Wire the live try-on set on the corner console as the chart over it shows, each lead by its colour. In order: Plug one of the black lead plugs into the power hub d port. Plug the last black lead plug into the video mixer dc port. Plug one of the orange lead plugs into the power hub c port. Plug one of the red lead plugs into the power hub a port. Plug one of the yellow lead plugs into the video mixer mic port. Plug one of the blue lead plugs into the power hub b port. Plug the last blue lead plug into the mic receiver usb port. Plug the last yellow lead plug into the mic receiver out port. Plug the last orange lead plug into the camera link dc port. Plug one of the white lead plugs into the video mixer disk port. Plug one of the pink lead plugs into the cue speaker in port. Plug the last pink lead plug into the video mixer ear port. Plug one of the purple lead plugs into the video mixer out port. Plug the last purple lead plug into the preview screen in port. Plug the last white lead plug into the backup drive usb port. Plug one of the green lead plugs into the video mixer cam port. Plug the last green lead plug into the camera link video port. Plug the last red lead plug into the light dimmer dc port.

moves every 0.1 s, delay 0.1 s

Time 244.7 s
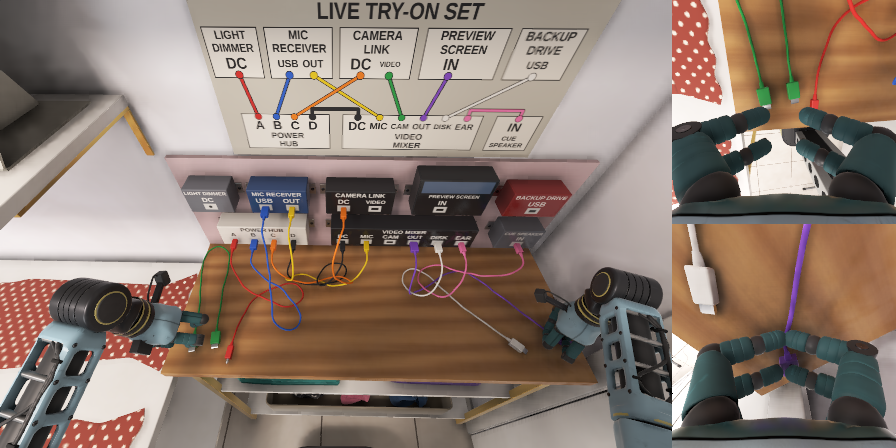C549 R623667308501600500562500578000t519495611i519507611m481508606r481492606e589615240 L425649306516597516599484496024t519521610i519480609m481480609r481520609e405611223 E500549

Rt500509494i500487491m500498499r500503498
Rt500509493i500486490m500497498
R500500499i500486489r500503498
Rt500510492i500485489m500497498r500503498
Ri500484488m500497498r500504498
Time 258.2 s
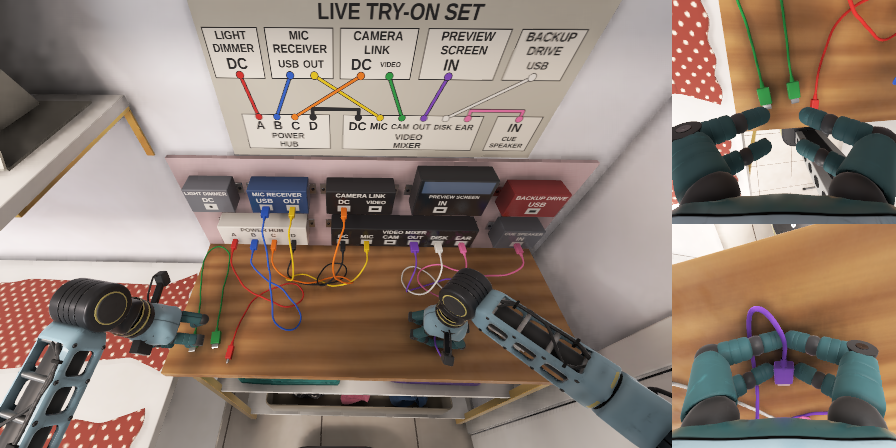C549 R557671311500600502403500523000t519494610i519507610m481517609r481482609e603604251 L425649306516597516599484496024t519521610i519480609m481480609r481520609e405611223 E500549

Rt500507494i500490492m500490494r500510494
Rt500510490i500485486m500485489r500516489
Rt500511491i500484486m500484489r500516489
R500498499t500510492
R500496499r500514490
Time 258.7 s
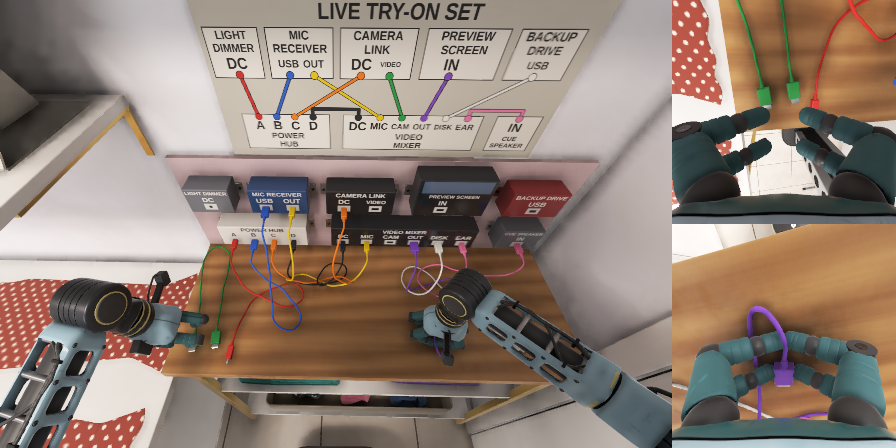C549 R557671311500600501403500523000t519496608i519506609m481515608r481485608e603604250 L425649306516597516599484496024t519521610i519480609m481480609r481520609e405611223 E500549

R500492499
R500489499
R500485499
R500483500
R501487500
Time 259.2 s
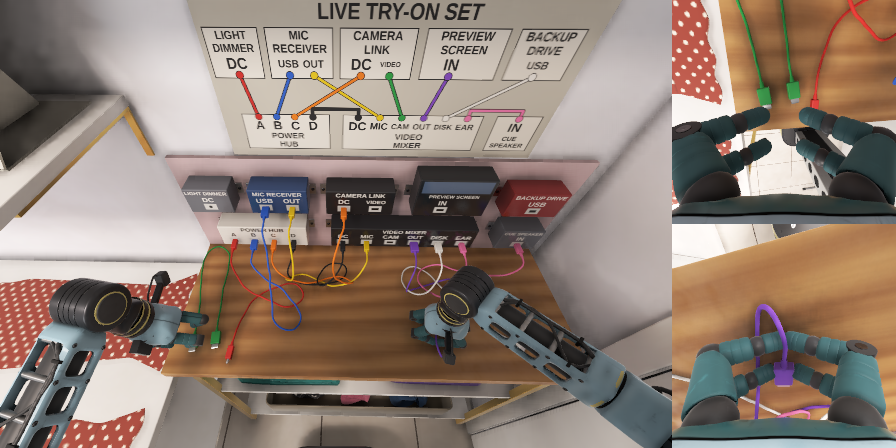C549 R557668311500600502403500523000t519496608i519506609m481515608r481485608e604603250 L425649306516597516599484496024t519521610i519480609m481480609r481520609e405611223 E500549

hold
hold
R500499499
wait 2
R500487500500499500500
R501472502500497500500
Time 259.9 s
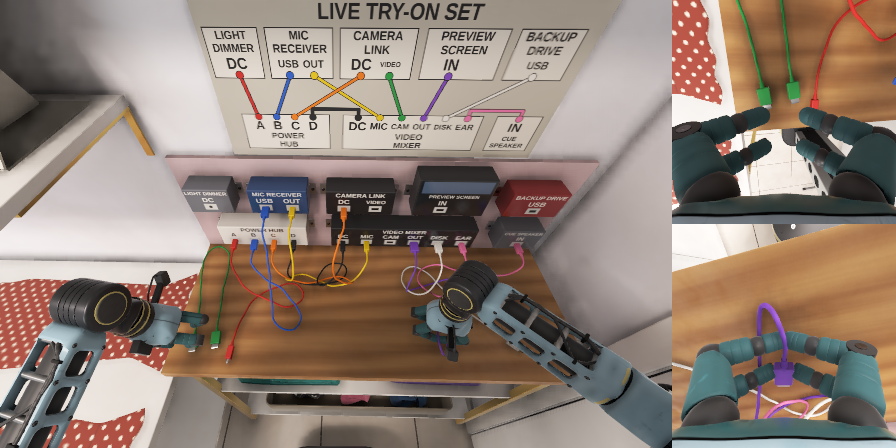C549 R557665311500600502403500523000t519496608i519506609m481515608r481485608e605602251 L425649306516597516599484496024t519521610i519480609m481480609r481520609e405611223 E500549

R502453507501496500500
R502441512501494500500
R502434517501493499500
R502432523501492499500
R501435531503492499500e498481535
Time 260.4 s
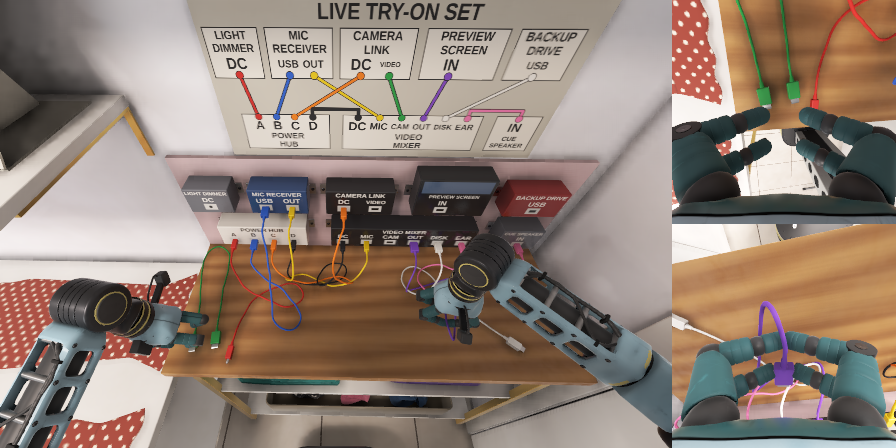C549 R557647315500600503401500517000t519496608i519506609m481515608r481485608e607598255 L425649306516597516599484496024t519521610i519480609m481480609r481520609e405611223 E500549

R501441539506492500500e499475537
R501453550508492500500e497474537
R502466556508493499500e490479536
R502480554501495500500
R501489546494497500500
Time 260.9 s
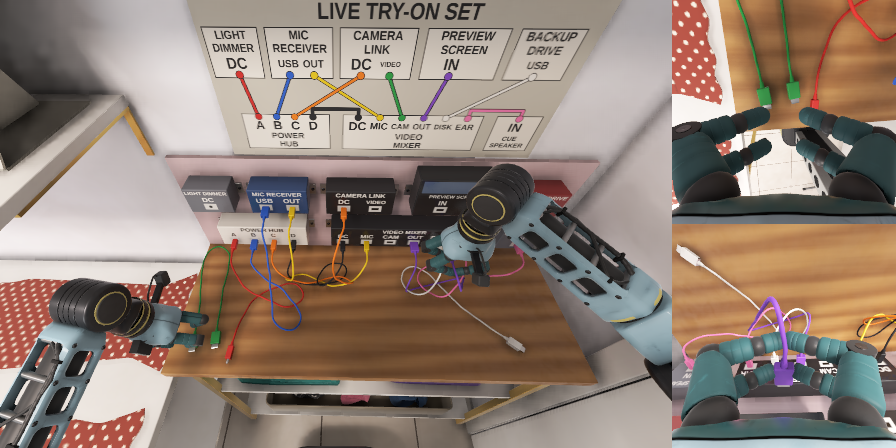C549 R558625332500599510400500506000t519496608i519506609m481515608r481485608e606589270 L425649306516597516599484496024t519521610i519480609m481480609r481520609e405611223 E500549

R500495533493498500500
R500498522
R500499511
hold
hold
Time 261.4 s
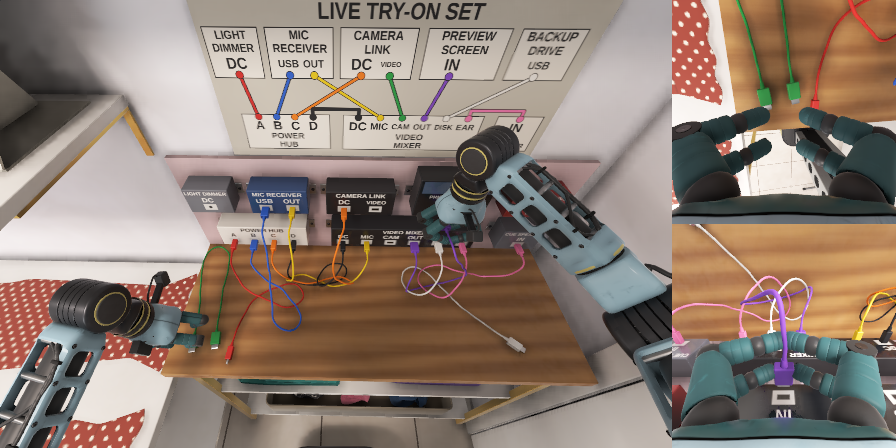C549 R559622346500600504400500503000t519496608i519506609m481515608r481485608e598586280 L425649305516597516599484496024t519521610i519480609m481480609r481520609e405611222 E500549

hold
hold
R500500502502500500500
R501501505503499500500
R501501507504499500500
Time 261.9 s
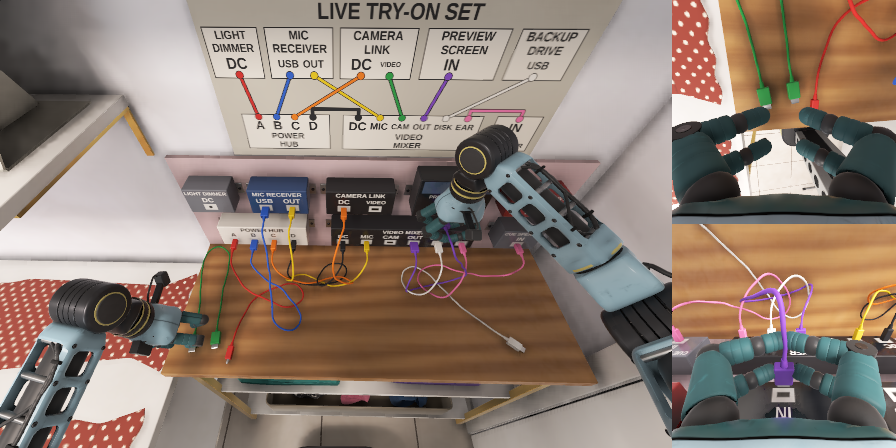C549 R559622347500600505400500503000t519496608i519506609m481515608r481485608e598586281 L425649305516597516599484496024t519521610i519480609m481480609r481520609e405611222 E500549

R501501507505499500500
R501500507
R501500506
R500500506
R500500505
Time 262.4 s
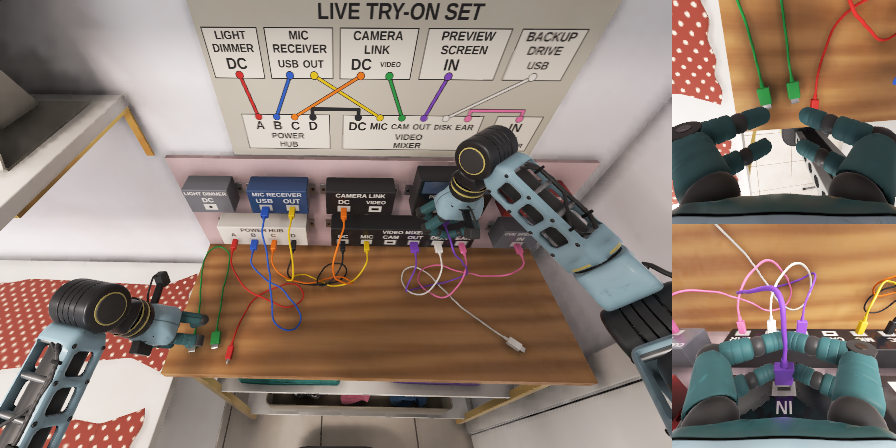C549 R559622350500600510400500502000t519496608i519506609m481515608r481485608e598586281 L425649306516597516599484496024t519521610i519480609m481480609r481520609e405611222 E500549

R500499505
R500499505
hold
hold
hold
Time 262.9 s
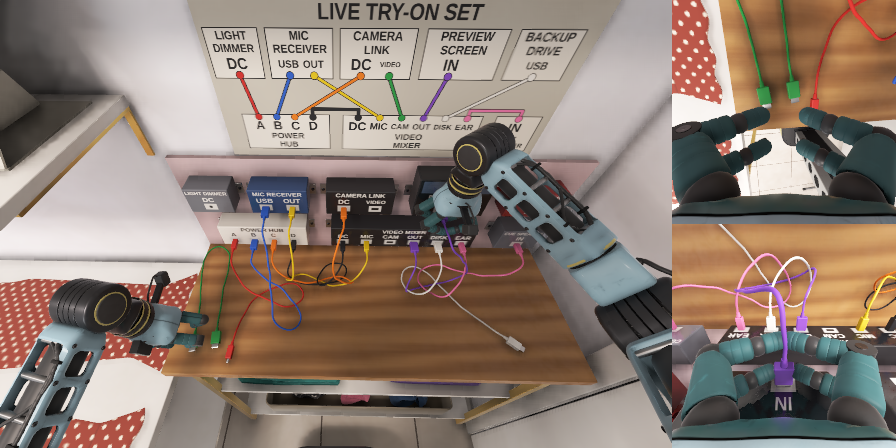C549 R559622352500599510400500501000t519496608i519506609m481515608r481485608e596586283 L425649306516597517599484496024t519521610i519480609m481480609r481520609e405611223 E500549

R501500505
R501501507
R501501509
R501501509m500486490
R501501509
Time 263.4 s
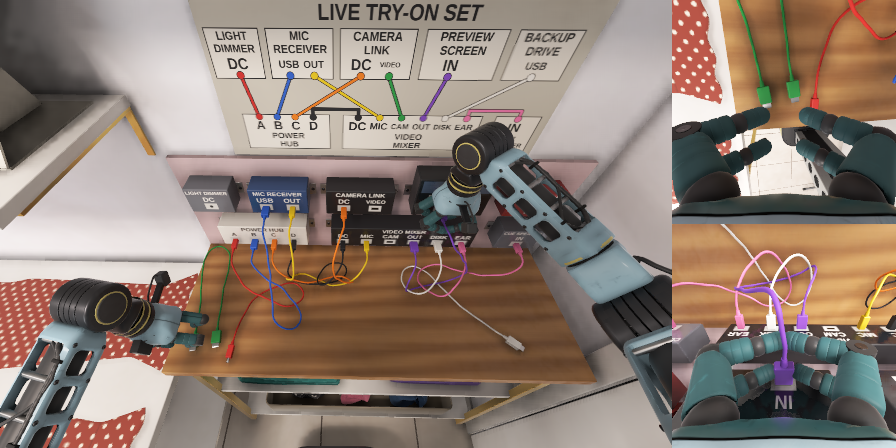C549 R559623354500599511400500501000t519496608i519506609m481515608r481485608e596586284 L425649306516597517599484496024t519521610i519480609m481480609r481520609e405611224 E500549

hold
R500501505
R500500504
R500500501
R500499498
